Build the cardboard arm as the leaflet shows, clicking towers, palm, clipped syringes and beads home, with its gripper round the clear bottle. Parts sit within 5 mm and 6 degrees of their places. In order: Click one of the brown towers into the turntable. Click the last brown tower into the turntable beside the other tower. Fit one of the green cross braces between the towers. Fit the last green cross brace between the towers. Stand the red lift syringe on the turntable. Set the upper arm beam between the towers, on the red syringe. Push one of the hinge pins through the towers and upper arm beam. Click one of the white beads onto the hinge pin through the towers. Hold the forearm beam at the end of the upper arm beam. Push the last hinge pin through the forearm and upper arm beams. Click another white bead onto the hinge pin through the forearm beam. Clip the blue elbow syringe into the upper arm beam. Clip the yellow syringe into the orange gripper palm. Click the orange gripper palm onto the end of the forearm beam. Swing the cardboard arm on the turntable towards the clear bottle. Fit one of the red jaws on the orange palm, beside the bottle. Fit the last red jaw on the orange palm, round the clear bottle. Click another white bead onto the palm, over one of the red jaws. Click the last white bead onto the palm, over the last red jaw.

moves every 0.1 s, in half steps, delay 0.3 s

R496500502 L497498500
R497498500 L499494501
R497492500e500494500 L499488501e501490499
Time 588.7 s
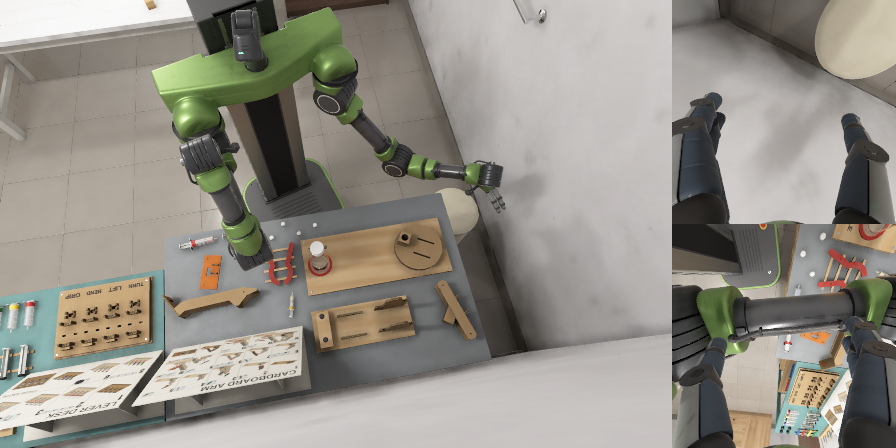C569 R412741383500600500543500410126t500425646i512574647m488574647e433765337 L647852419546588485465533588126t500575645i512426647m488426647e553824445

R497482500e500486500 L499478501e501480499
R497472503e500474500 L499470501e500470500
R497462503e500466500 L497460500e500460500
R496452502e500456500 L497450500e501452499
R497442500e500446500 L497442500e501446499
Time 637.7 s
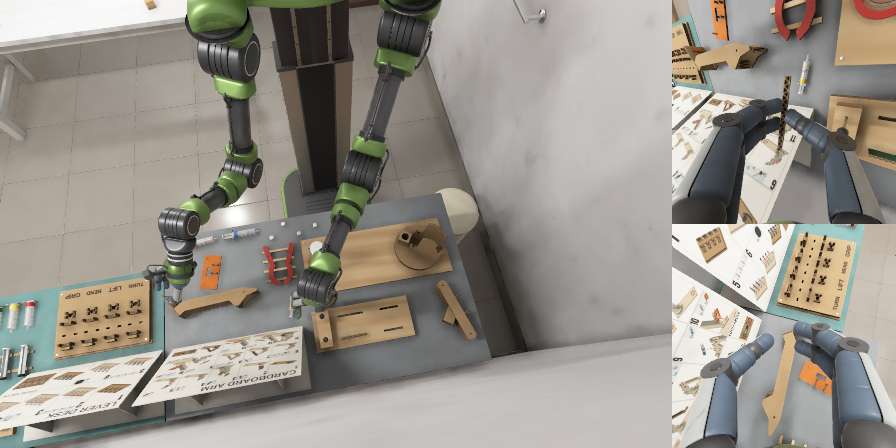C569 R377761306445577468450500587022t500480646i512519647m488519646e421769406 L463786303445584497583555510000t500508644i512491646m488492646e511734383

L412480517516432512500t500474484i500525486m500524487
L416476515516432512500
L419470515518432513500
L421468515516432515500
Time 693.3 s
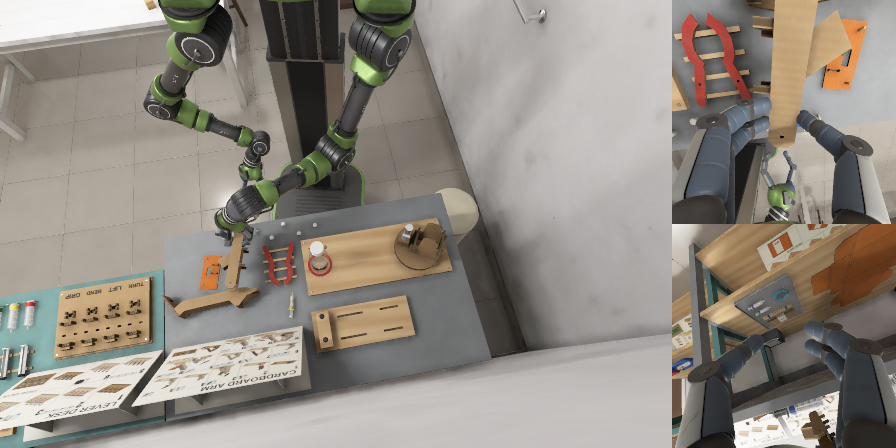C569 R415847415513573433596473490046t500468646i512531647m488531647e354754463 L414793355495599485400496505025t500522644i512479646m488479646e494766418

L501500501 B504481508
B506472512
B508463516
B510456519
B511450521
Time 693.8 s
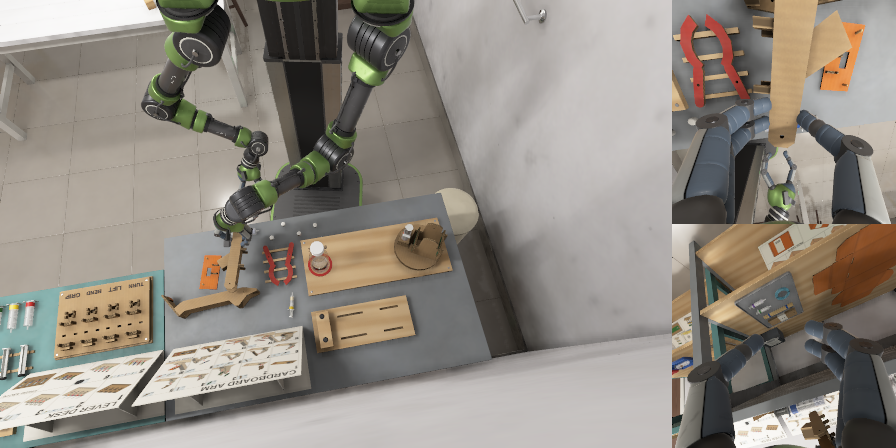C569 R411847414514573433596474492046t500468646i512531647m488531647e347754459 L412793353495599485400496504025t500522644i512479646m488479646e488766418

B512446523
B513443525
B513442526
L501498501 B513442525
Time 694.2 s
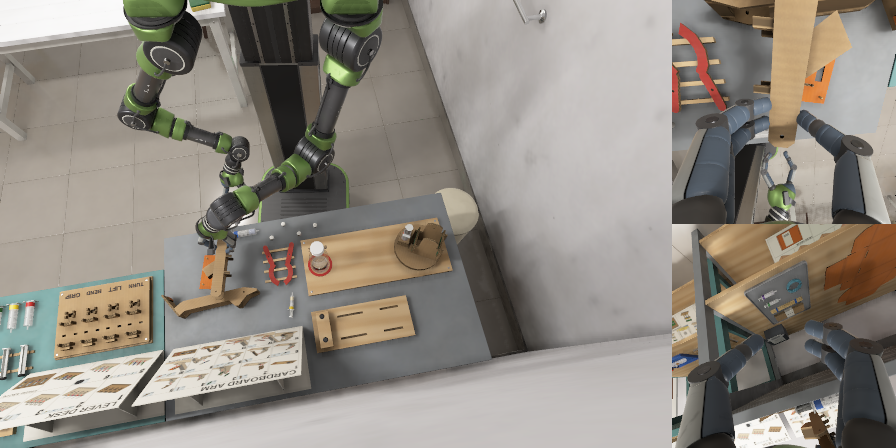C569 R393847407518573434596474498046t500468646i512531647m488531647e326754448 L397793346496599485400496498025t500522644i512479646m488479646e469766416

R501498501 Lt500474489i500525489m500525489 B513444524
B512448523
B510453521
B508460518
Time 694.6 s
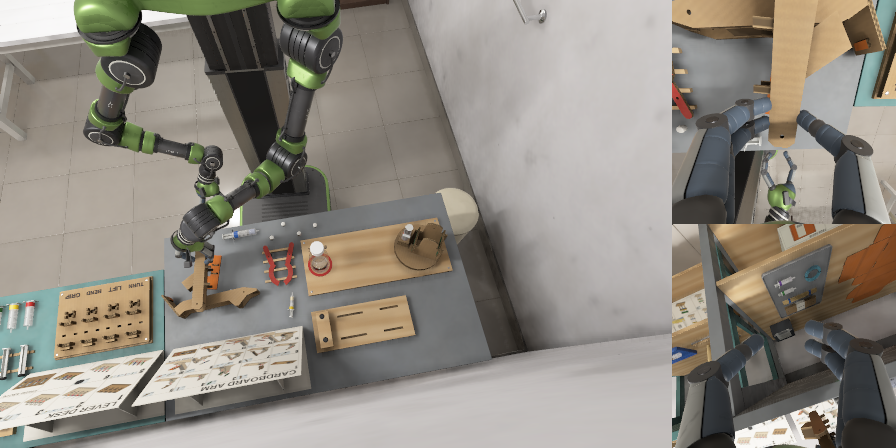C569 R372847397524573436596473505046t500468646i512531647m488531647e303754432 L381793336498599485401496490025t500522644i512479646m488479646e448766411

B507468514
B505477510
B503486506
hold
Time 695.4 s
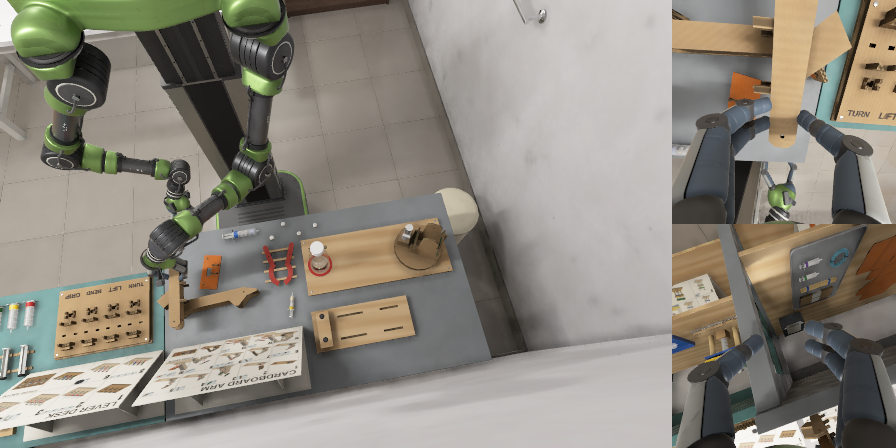C569 R353847385529573438596473513046t500468646i512531647m488531647e284754417 L367793326499599485402496482025t500522644i512479646m488480646e430766406

L465514606508502500500
L472522605508502500500
L482534594510502498500
L491556575515500498500
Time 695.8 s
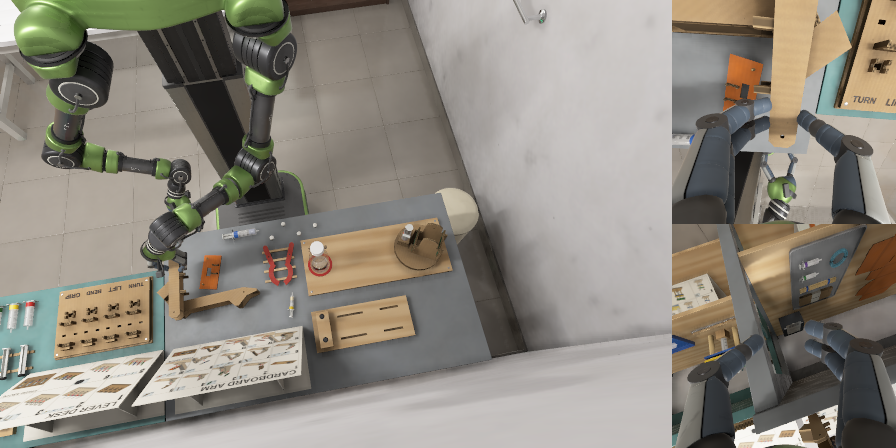C569 R353847385529573438596473513046t500468646i512531647m488531647e283753417 L363795337499599488402497483025t500522644i512479646m488480646e431769413

L497568557518498498500
L500554535515498498500
L501528517
L502508507
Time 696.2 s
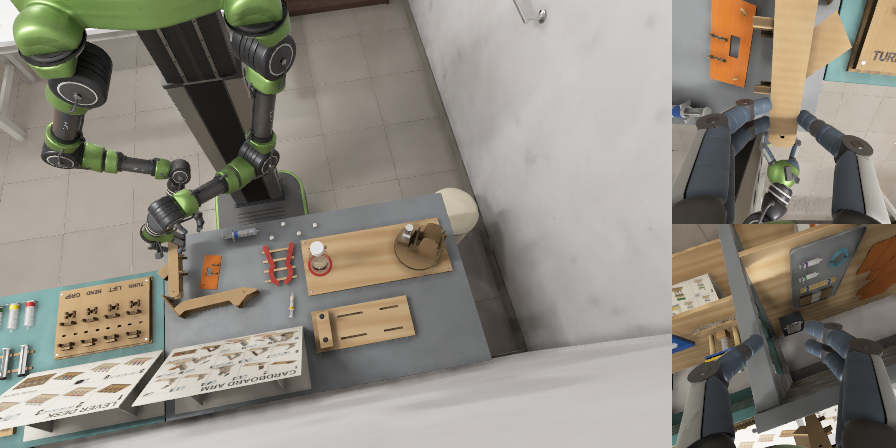C569 R353847385528573438596474513046t500468646i512531647m488531647e283754417 L360802352500600495401499483025t500522644i512479646m488480646e433771420

hold
hold
hold
hold
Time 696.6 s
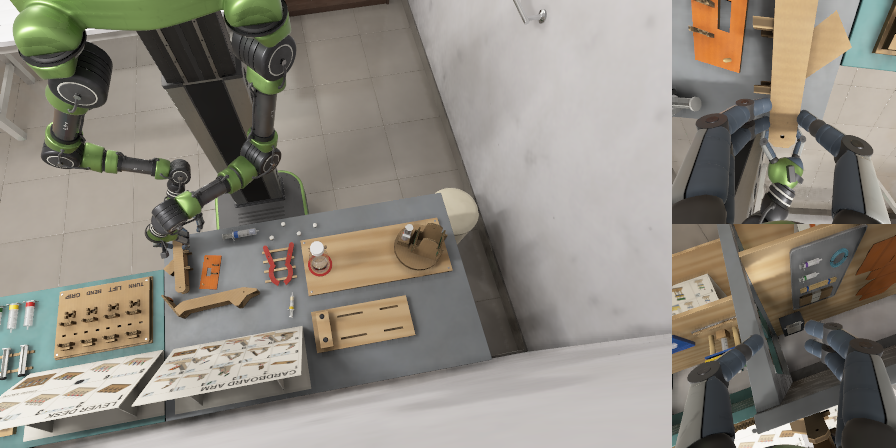C569 R353847385528573438596473513046t500468646i512531647m488531647e283754417 L359807355501600500402501483025t500522644i512479646m488480646e434771420

L500518506
L499534507501502501500
L500538508
L502528504
L503516503
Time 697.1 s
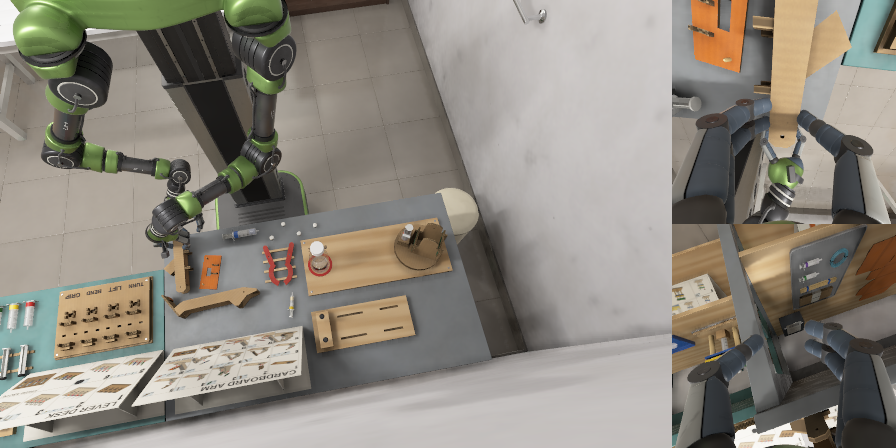C569 R353847385528573438596473513046t500468646i512531647m488531647e283754417 L359809356501600500402501483025t500522644i512479646m488480646e434771421

hold
hold
hold
R503456497496494499500t500504500i500495500m500496500 Lt500479492i500518493m500519493
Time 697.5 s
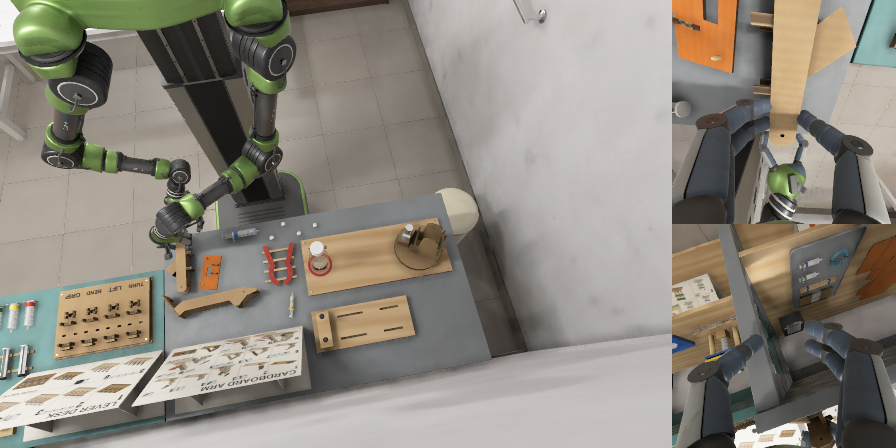C569 R353847385528573438596473513046t500468646i512531647m488531647e283754417 L359814356500600501401500483025t500522644i512480646m488480646e435771421

R507414493489490498500t500505500m500495500 Lt500493498i500507498m500507498
R512384487483486495500t500505500i500495500m500495500 Lt500501500i500499500m500499500
R516382482477484495500t500505500i500495500m500495500 Lt500502500i500498500m500498500
R520396472471484496500t500506498i500495499m500495499 L501500501t500502500i500497500m500497500
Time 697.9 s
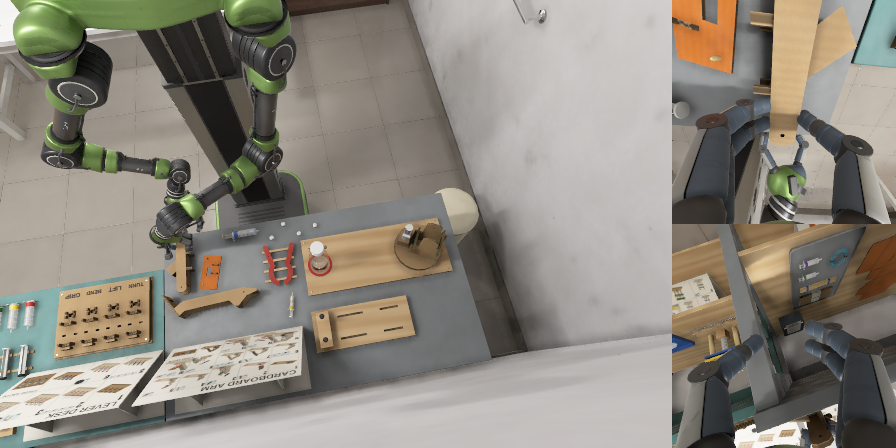C569 R353843385530572437595473515042t500470646i512529647m488529647e281751414 L359814356500600501401500483026t500522644i512480646m488479646e435772421

R524416462463486496500t500502500i500498500m500498500 L501496501t500503500i500496500m500496500
R525448452454488494500t500506499i500495499m500496499 L501480501t500509500i500490500m500491500
R524474449450488492500t500499501i500500501m500500501 L503460503499500499500m500491500
R518492462462490495500i500501500 L513444495494508495500t500505501i500493501
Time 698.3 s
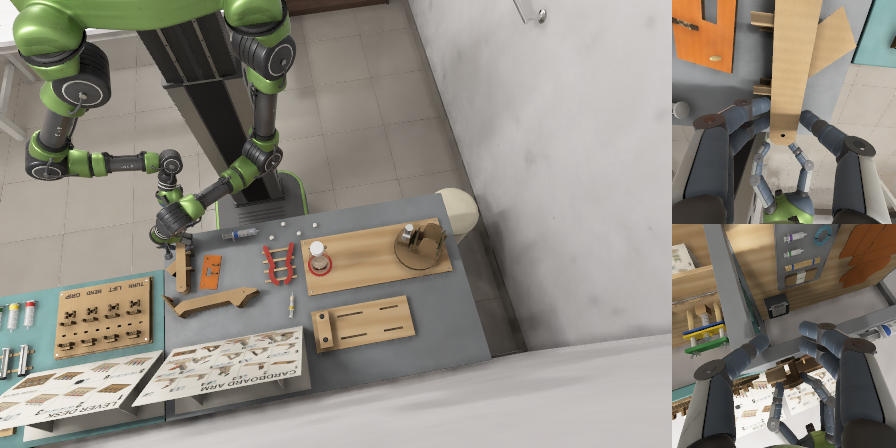C569 R356825381537563432593474527030t500477645i512523646m488523646e279746401 L359814356500600501401500483032t500526645i512477646m488477646e435772421

L525438487490518491500t500502501
Ri500501500 L547448472481532483500
L565462462473544476500
L574474451469552472500
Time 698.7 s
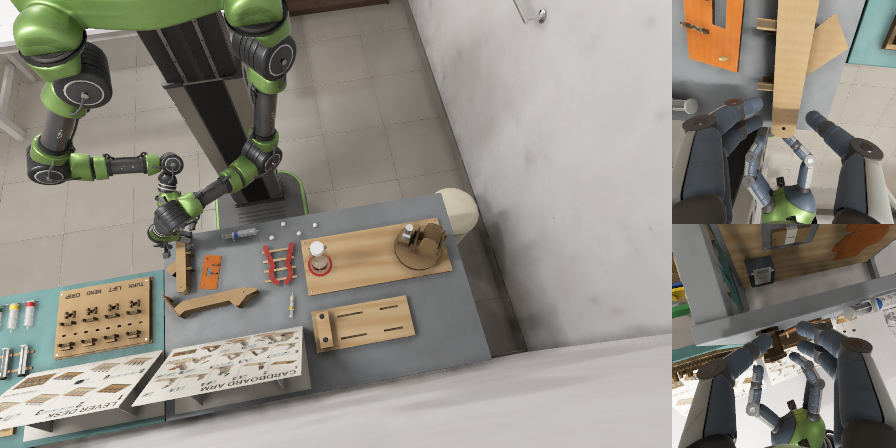C569 R359820373543544422590478538028t500477645i512522647m488523647e281748401 L360809356501600500401501484048t500533645i512468646m488468646e434771421

L575478447467556470500
L572478441469558469500
L571480440470558470500
L569480436473558470500
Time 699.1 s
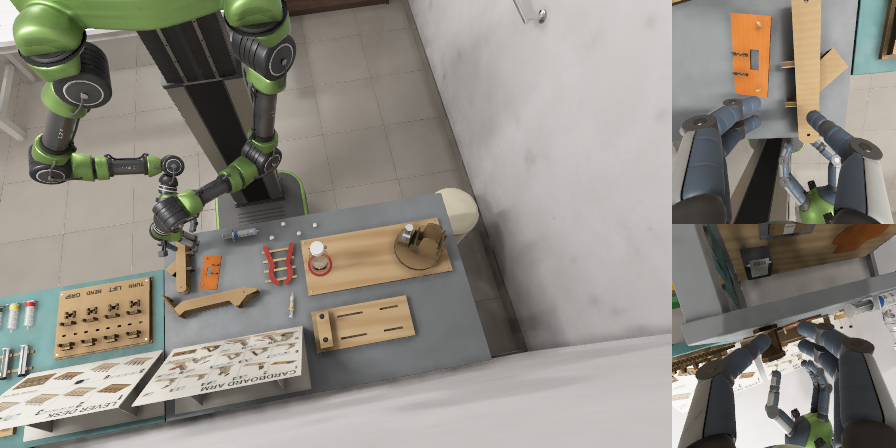C569 R360820372544542421590479539030t500476645i512523647m488523647e281749401 L371801348513597482402515510050t500534646i512467647m488467646e435771419

L569482433473560470500
L572484430474560469500
L573486429476562470500
L575488430480562468500
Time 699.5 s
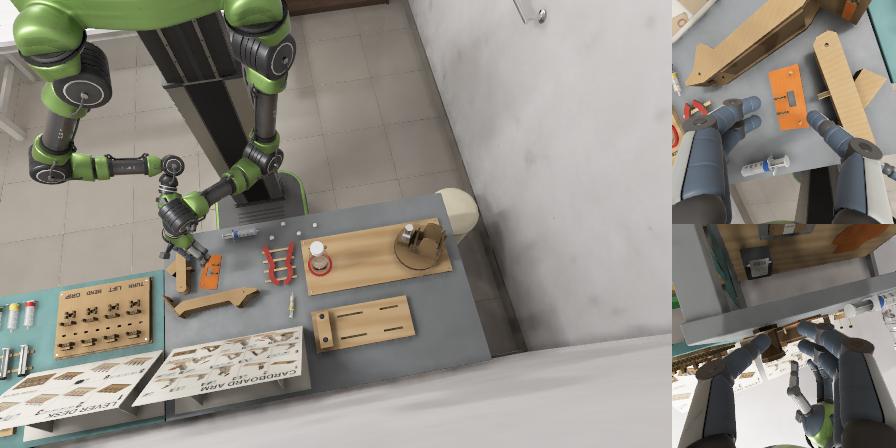C569 R360820372544542421590479539030t500476645i512523647m488523647e281749401 L383798337519590460414535538050t500534646i512467647m488467646e436771418

L576492428481562467500
L580494430484562467500
L584496431487562467500
L587498434491564468500
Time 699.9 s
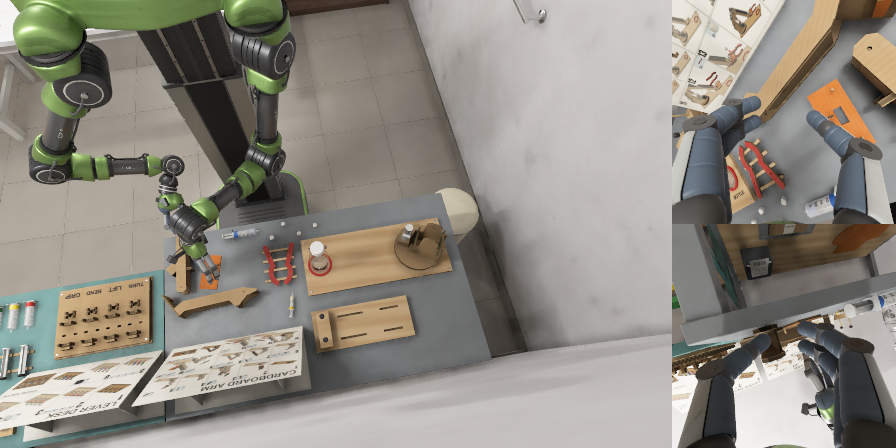C569 R360820372544542421590479539030t500476645i512523647m488523647e281749401 L396795324516580442441555559050t500534646i512467647m488467646e438771416

L591502439494564468500
L592504446497562468500
L594504450499562469500
L594504456501562469500
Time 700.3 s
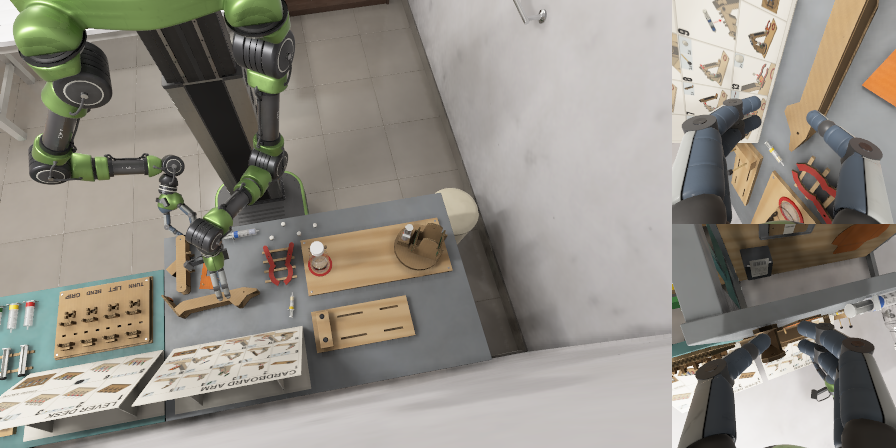C569 R360820372544542421590479539030t500476645i512523647m488523647e281748401 L410795312507573432477567570050t500534646i512467647m488467646e441770412

L594504461504562469500
L595504467508562470500
L593502471511562470500
L592498476511564470500
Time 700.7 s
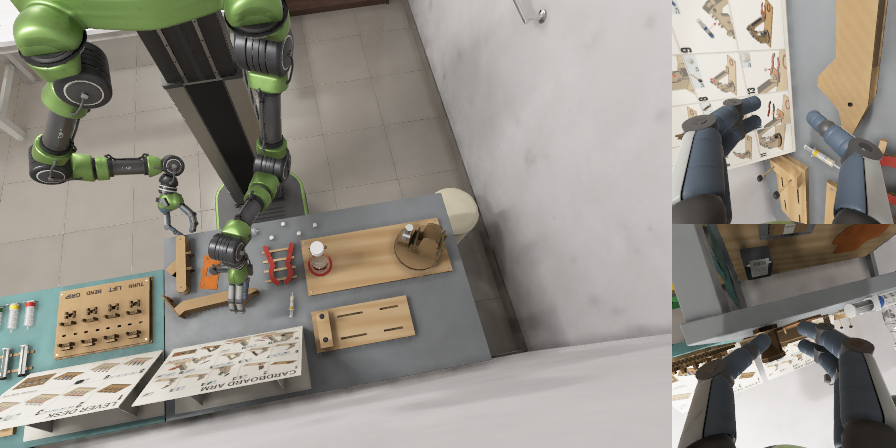C569 R360820372544542421590479539030t500476645i512523647m488523647e281748401 L425796303494573431516568571050t500534646i512467647m488467646e445769408

L590496479513564471500
L587492484516564471500
L583490489516564471500
L579486491516564471500
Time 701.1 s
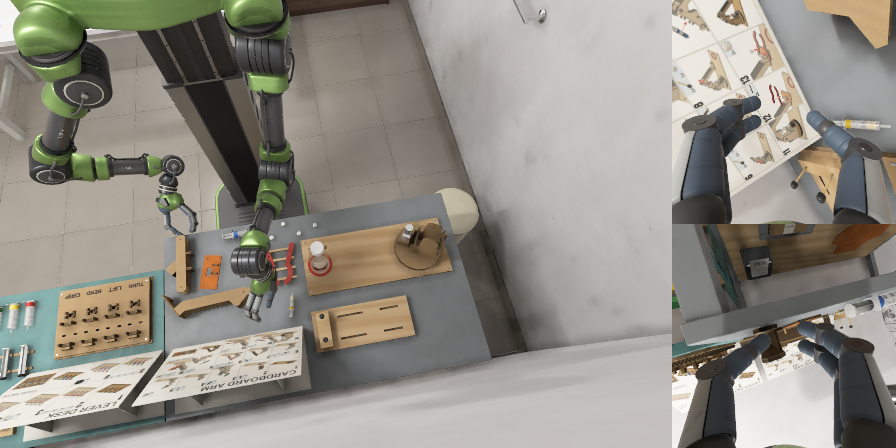C569 R360820372544542421590479539030t500476645i512523647m488523647e281748401 L441796298483579440553558562050t500534646i512467647m488467646e449767401

L575486492518564471500
L572484492518564471500
L569482495520562469500
L568484497520562469500
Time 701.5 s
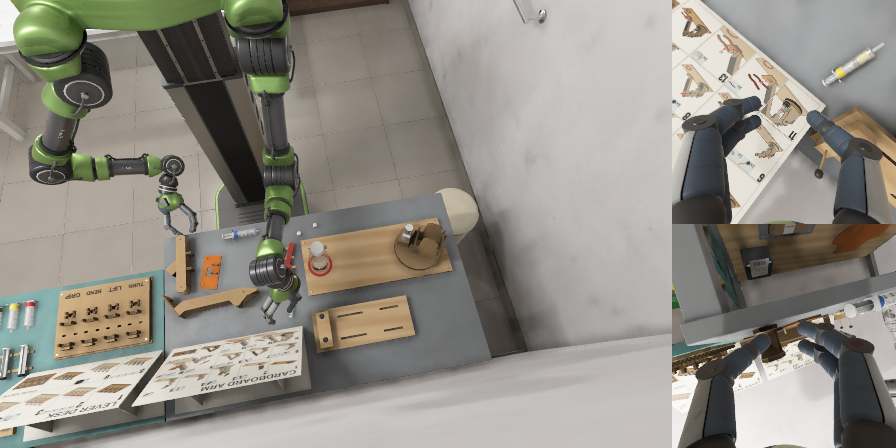C569 R360820372544542421590479539030t500476645i512523647m488523647e281748401 L455795295477587456581542541050t500534646i512467647m488467646e453763395

L565482497520562469500
L562484497521562468500
L561486498523560469500
L561488498524560468500
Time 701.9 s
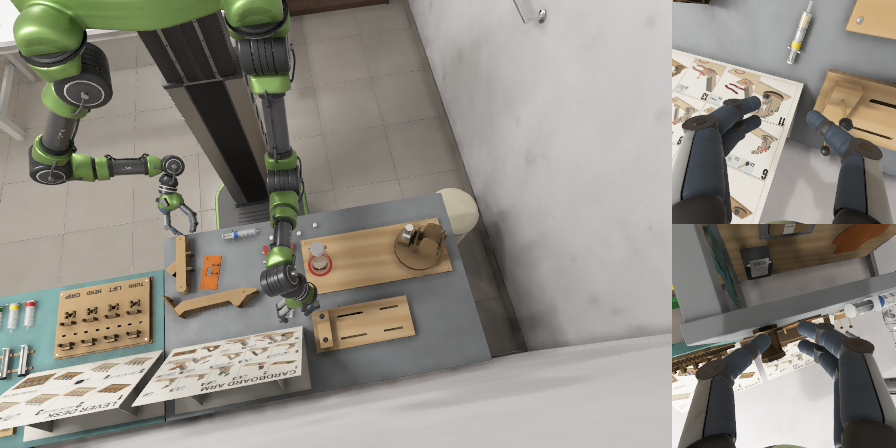C569 R360820372544542421590479539030t500476645i512523647m488523647e281748401 L466793295480595475597523511050t500534646i512467647m488467646e456760389

L558490499523556469500
L541492499516540477500
hold
L509498502
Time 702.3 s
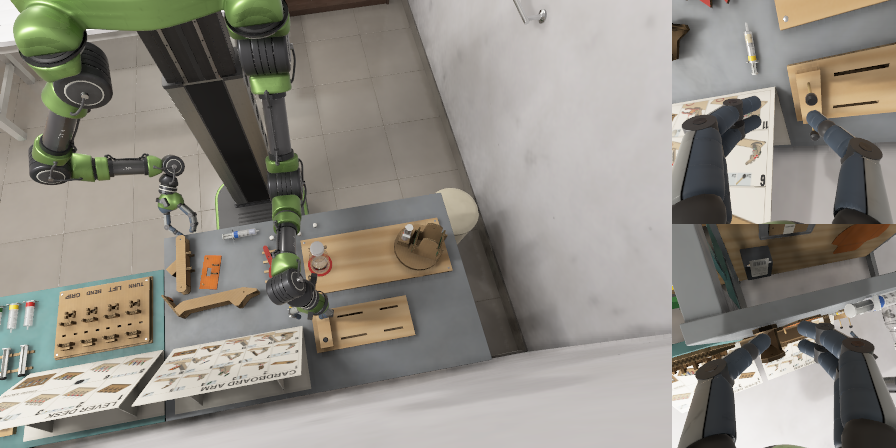C569 R360820372544542421590479539030t500476645i512523647m488523647e281748401 L476791294490599492598508482050t500534646i512467647m488467646e457757385

hold
hold
hold
hold
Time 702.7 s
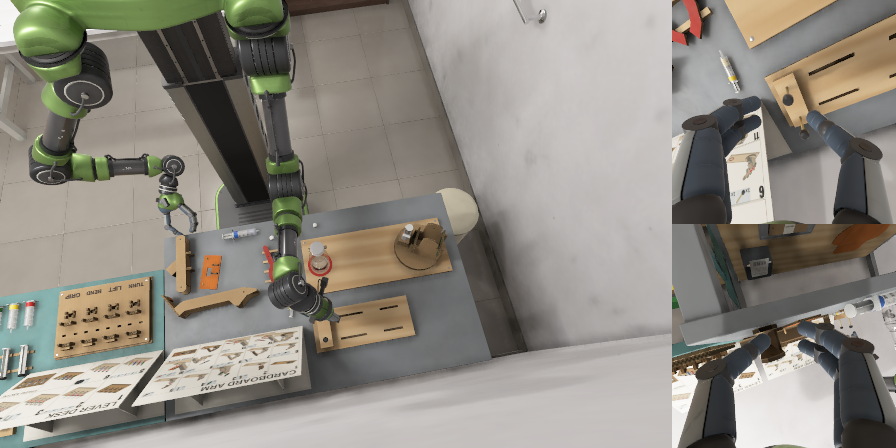C569 R360820372544542421590479539030t500476645i512523647m488523647e281748401 L481790294500600500594500465050t500534646i512467647m488467646e457756384

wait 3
R503500494499500499500
R502500486
R503498479
R502498477
R503498476
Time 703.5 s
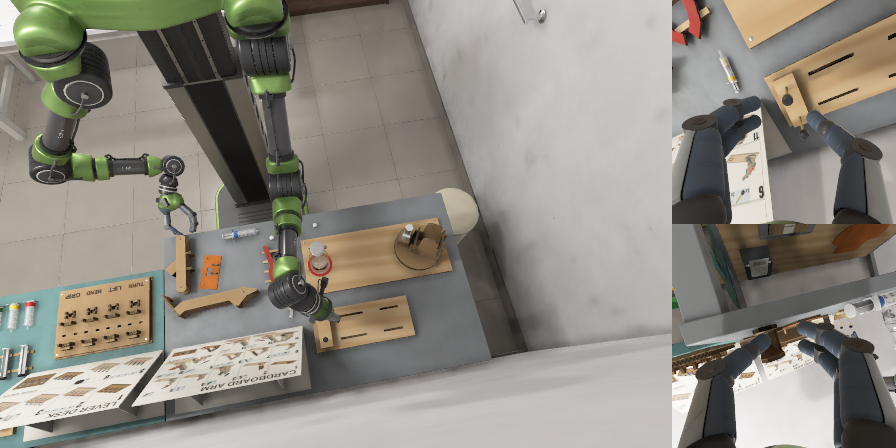C569 R360820371544541421590479539030t500476645i512523647m488523647e279749410 L481790294500600500594500465050t500534646i512467647m488467646e457756384

R504498474
R506498467
R505498462
R504498460499500499500
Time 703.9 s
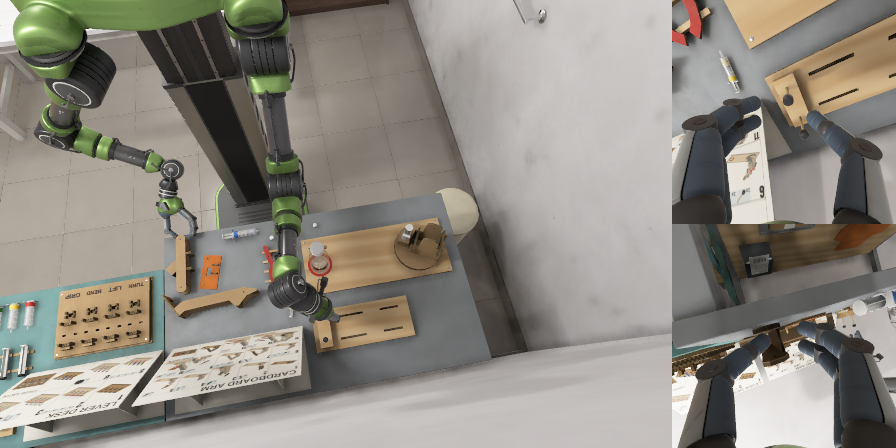C569 R360820367544541420590479539030t500476646i512523647m488523647e283749444 L481790295500600500594500465050t500534646i512467647m488467646e457756384

R504498466
R504498474
R502498486
hold
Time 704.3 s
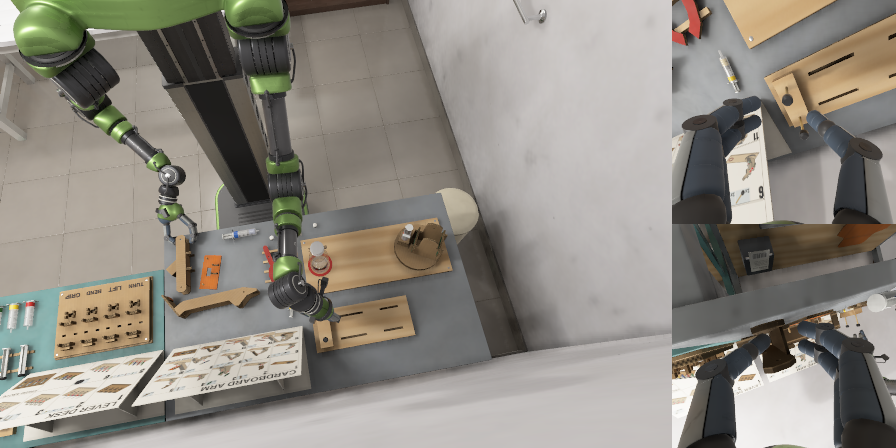C569 R361820361544541420590479539030t500476646i512523647m488523647e301752466 L481790294500600500594500465050t500534646i512467647m488467646e457756384

hold
hold
hold
hold
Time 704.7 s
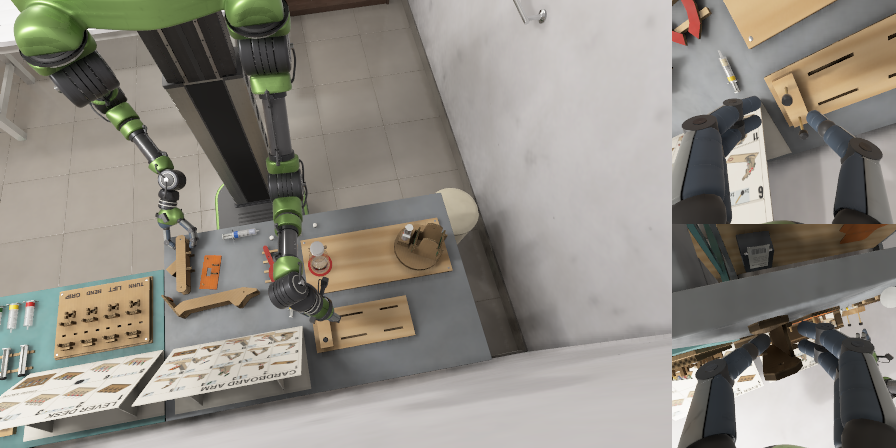C569 R362820358545540420590479539030t500476646i512523647m488523647e305753469 L481790294500600500594500465050t500534646i512467647m488467646e457756384

hold
Rt500505500i500495500m500494500
hold
Rt500505500i500495500m500494500
Rt500505500i500495500m500494500
Rt500505500i500495500m500494500
Rt500505500i500495500m500494500
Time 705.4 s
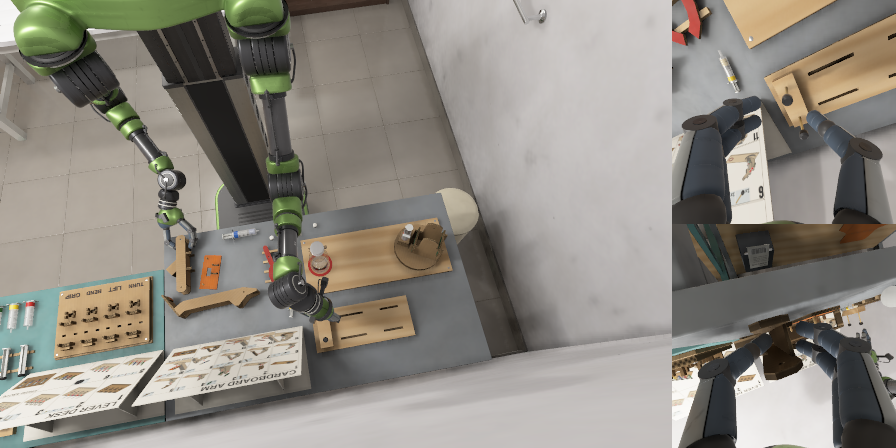C569 R362820358545540420590478539022t500480646i512519647m488518647e305753469 L481790294500600500594500465050t500534646i512467647m488467646e457756384

Rt500505500i500495500m500494500
Rt500505500i500495500m500494500
Rt500505500i500495500m500494499
Rt500505500i500495500m500497499
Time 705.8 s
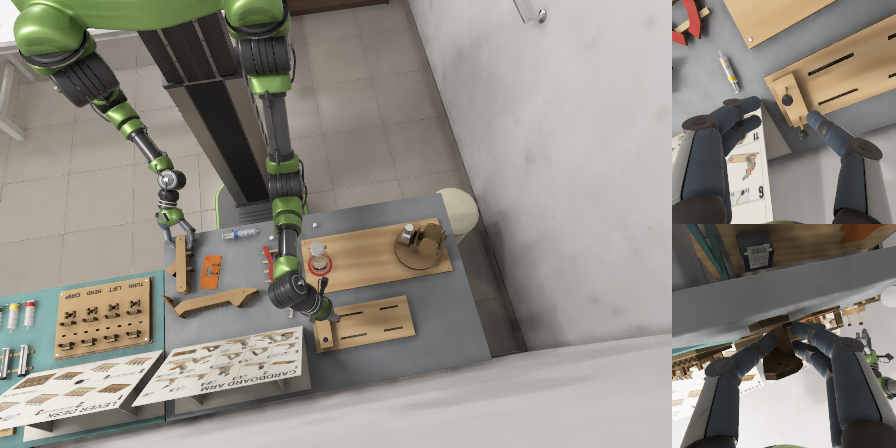C569 R362820358545540420590478539010t500486646i512514647m488512647e305753469 L481790294500600500594500465050t500534646i512467647m488467646e457756384

Rt500500499i500494500m500499499
Rt500505498i500497499m500494498
Rt500516491i500489494m500485493
Rt500527484i500482489m500477488
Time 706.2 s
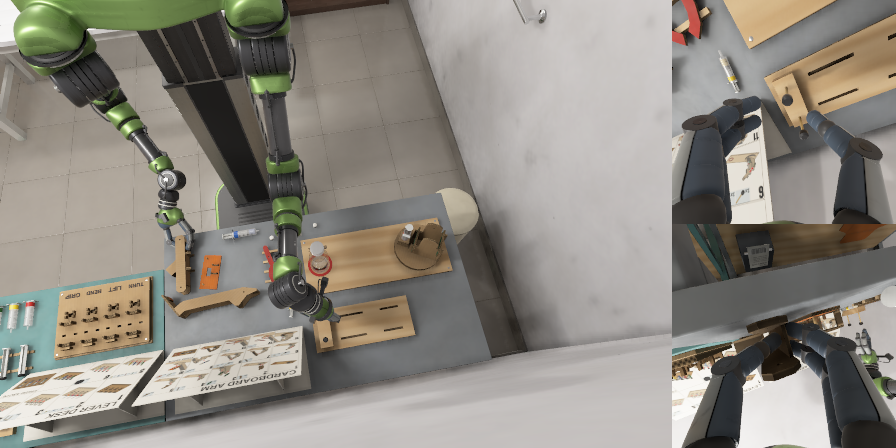C569 R362819358545540420590479539002t500490646i512508647m488509648e305753469 L481790294500600500594500465050t500534646i512467647m488467646e457756384

Rt500530481i500479488m500475486
Rt500528483
hold
Ri500479488m500475486
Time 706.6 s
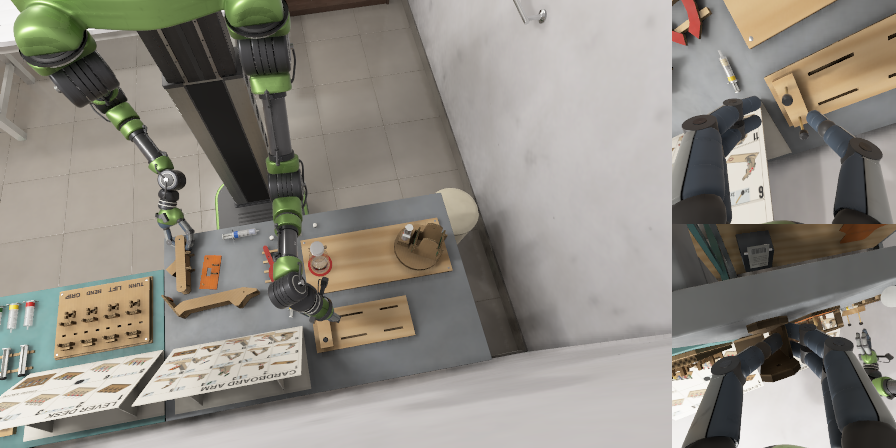C569 R362819358545540420590479539000t500492644i512506646m488507647e305753469 L481790294500600500594500465050t500534646i512467647m488467646e457756384

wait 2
R500488503 L509500505t500492500i500508500m500507500
R500476503 L517500508t500488500i500512500m500512500
R501462501 L517500508t500496499i500503499m500503500
R501454501 Lt500486496i500511497m500511498
R500466503 Lt500498500i500501500m500501500
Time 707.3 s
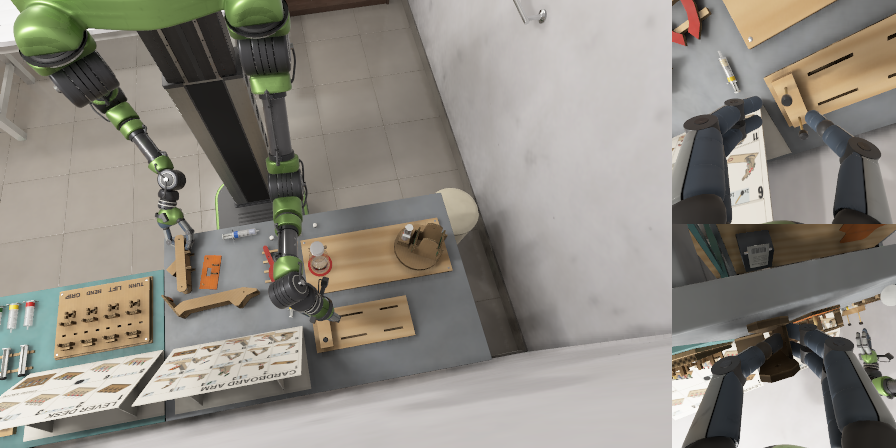C569 R362818358545540420590479539000t500492644i512506646m488507646e305752469 L482790295500600500594500465038t500528646i512473647m488473646e458756384

R500480503 Lt500489497i500509498m500509498
Lt500502502i500500501m500500501
Lt500495499i500504499m500504499
Lt500505502i500498501m500498501
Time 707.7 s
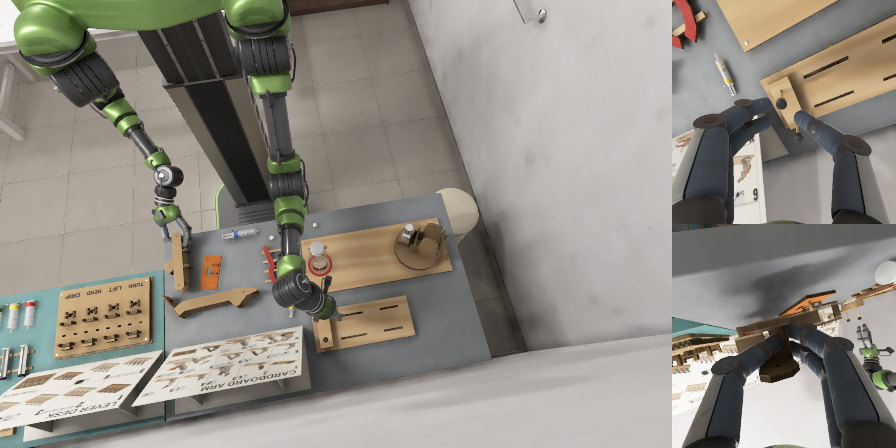C569 R362812358544540420590479539000t500492644i512506646m488507646e304751471 L484790295500600500594500465025t500520644i512478646m488478646e458756384

hold
Lt500504501i500498501m500498501
Li500499501
Rt500526484i500478488m500475486
hold
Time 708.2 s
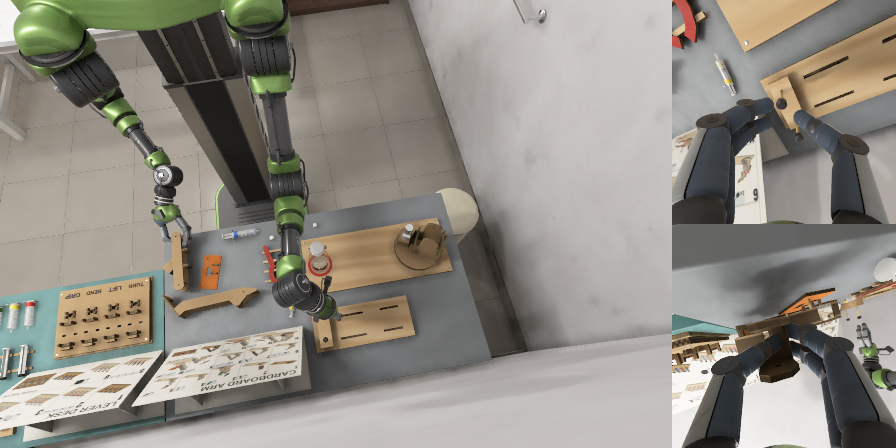C569 R362812358545540420590478539000t500492644i512506646m488507646e303750471 L484790295500600500594500465025t500521645i512480646m488480646e458756384

hold
L498526496
L495550493
L497558494
L499548499
L500528500
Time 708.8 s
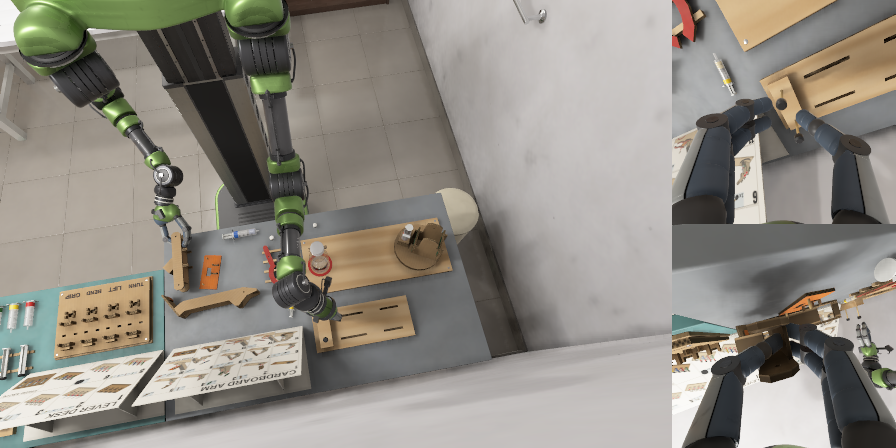C569 R362812358545540420590478539000t500492644i512506646m488507646e303750471 L483794294500600500594500465026t500522645i512479647m488479646e458757384

hold
hold
L500500503
hold
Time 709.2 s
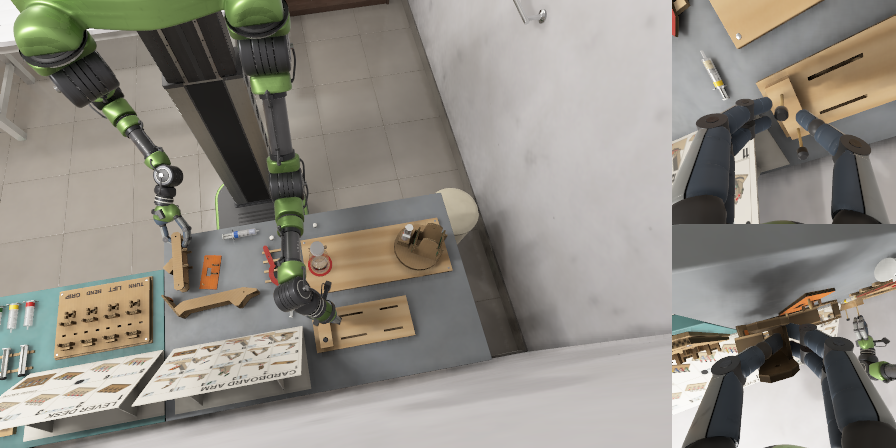C569 R362812358545540420590478539000t500492644i512506646m488507646e303750471 L483800294500600500594500465026t500522645i512479647m488479646e458757385

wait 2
Lt500496500i500505500m500504500
hold
Lt500496500i500505500m500505500
Lt500496500i500505500m500505500
Lt500496500i500505500m500504500
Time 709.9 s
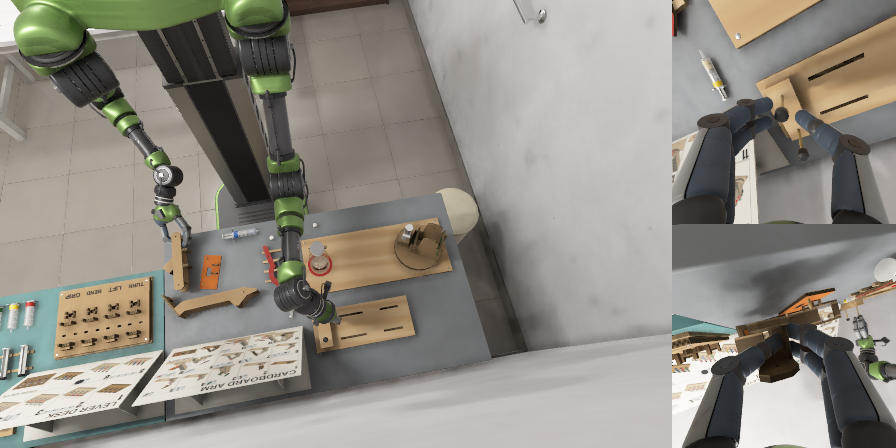C569 R362812358545540420590478539000t500492644i512506646m488507646e303750471 L483800294500600500594500465020t500519645i512482647m488481646e458757385

Lt500496500i500505500m500505500
Lt500496500i500505500m500505500
Lt500496500i500505500m500505500
Lt500501500i500503500m500500499
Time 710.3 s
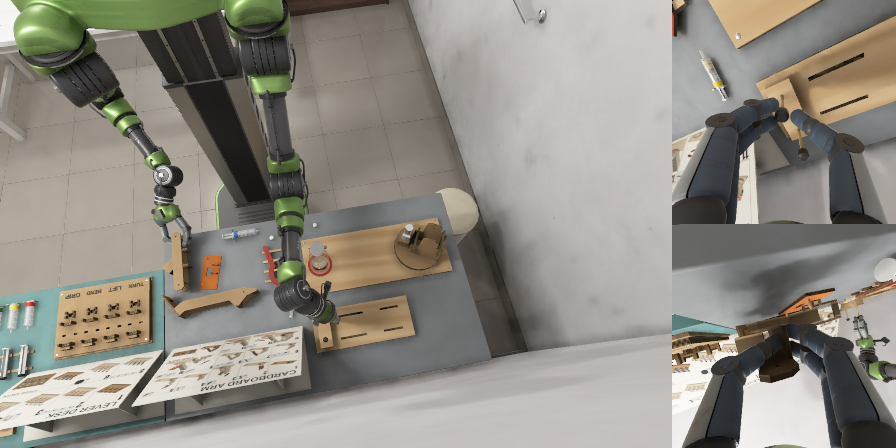C569 R362812358545540420590478539000t500492644i512506646m488507646e303750471 L483800294500600500594500465011t500515645i512487647m488486646e458757385

Lt500497499i500503499m500502499
Lt500493497i500505497m500505498
Lt500491496i500505497m500506498
Rt500526485i500478487m500474485 Lt500493497i500504498m500504498
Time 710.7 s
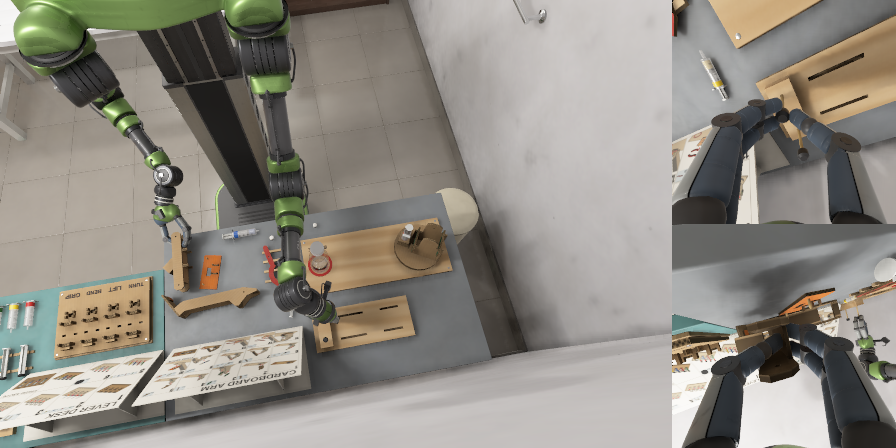C569 R362812358545540420590478539000t500492644i512506646m488507646e303750471 L483800294500600500594500465008t500514646i512490647m488488646e458757385

Li500505498m500505499
hold
Li500506498m500505498
hold
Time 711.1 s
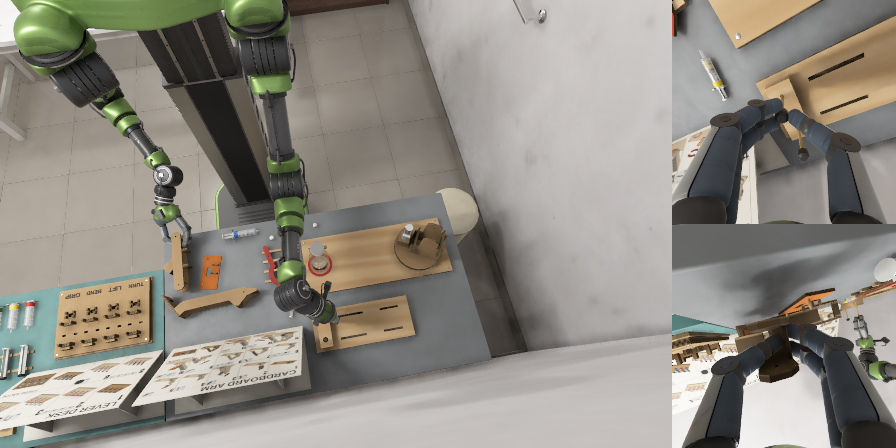C569 R362812358545540420590478539000t500492644i512506646m488507646e303750471 L483800294500600500594500465006t500512645i512490646m488489646e458757385

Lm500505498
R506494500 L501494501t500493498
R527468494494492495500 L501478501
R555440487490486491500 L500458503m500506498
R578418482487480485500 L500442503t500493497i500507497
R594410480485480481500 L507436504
